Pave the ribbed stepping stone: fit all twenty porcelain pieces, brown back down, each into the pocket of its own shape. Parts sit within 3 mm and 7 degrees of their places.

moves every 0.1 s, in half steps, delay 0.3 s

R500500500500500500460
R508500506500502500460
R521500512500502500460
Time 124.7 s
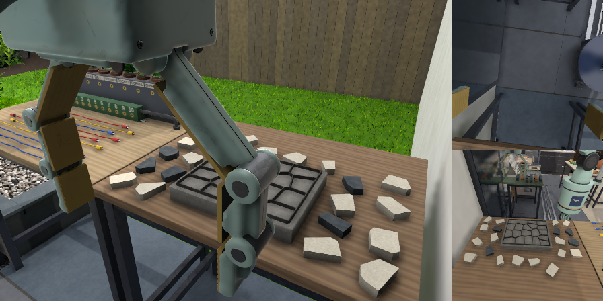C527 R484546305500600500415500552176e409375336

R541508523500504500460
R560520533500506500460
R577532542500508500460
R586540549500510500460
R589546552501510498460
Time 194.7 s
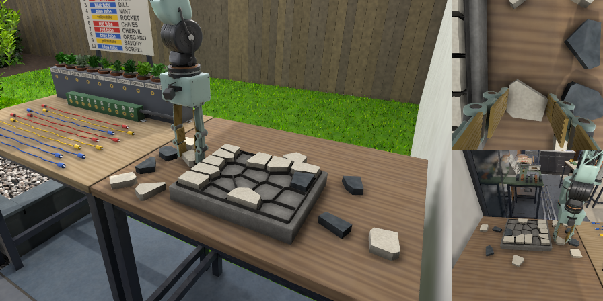C527 R473602467501600501421500561064e433408439

R577456436499484502500
R586476428500482500500
R589492425500484497500
R589500425500484497500
R588506427498482496500
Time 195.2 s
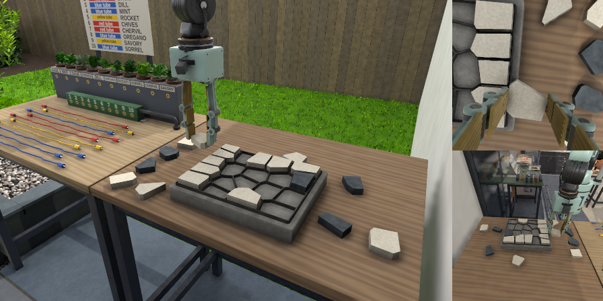C527 R487585456499600501415499552064e434401423

R586514428498482496500
R577518436498486496500
R564518446498488496500
R543516463498490496500
R525512479
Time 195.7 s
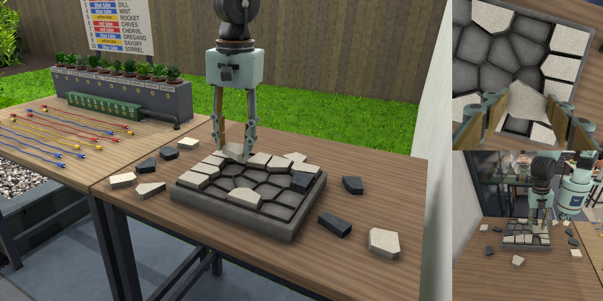C527 R510586436498600502407498538064e447407409

R509508492
hold
hold
R500498500
R501502498
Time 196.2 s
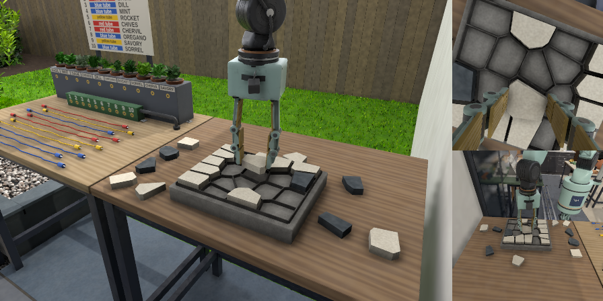C527 R519590428500600501405499532064e452411406

R500514500
R500526500
R502528501
R500520500
R500512500
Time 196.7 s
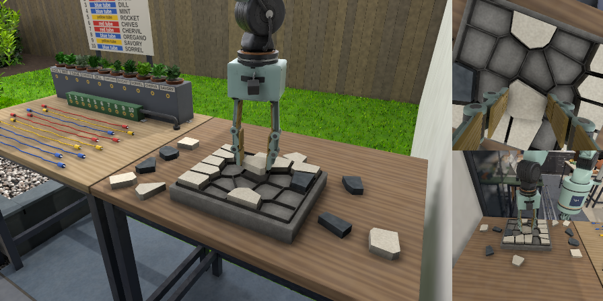C527 R519592428500600501405499532064e453413407

R500508500498498499510
R500504500500498500508
R500500500500500500500
hold
hold
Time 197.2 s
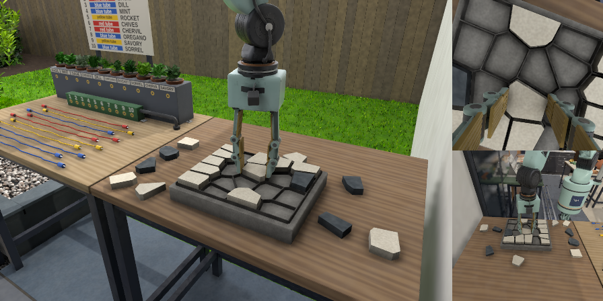C527 R519596429500600500405500532066e455415407

hold
hold
R500484500
R494468501500502500485
R473458501500506500500
R447460506500514500500
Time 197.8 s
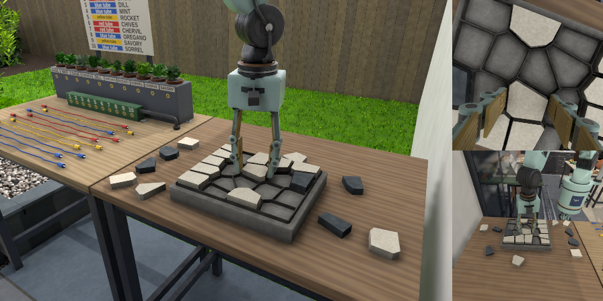C527 R519596428500600501405500532072e454414407

R417474507500522500500
R396492511499528502500
R385504512499530502500
R382506513500530503500
R383508511500530503500
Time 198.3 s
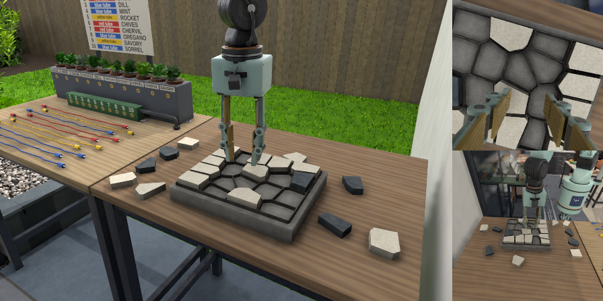C527 R505587430501600501410501544057e443402408

R383512511499532504500
R383512511501532506500
R383514511501530506500
R386518511501530506500
R387520512499530504500
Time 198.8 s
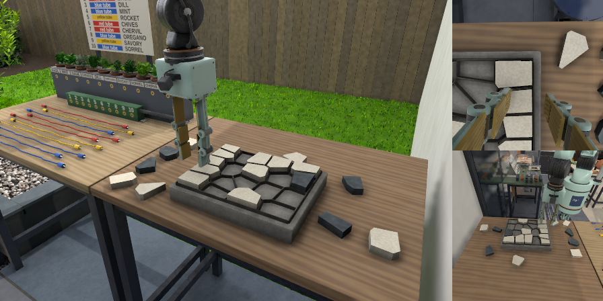C527 R473590433503600500427502569057e431395415

R386522511499530504500
R389526510499528504500
R403530506499524504500
R422532504499520504500
R449530503497514503500
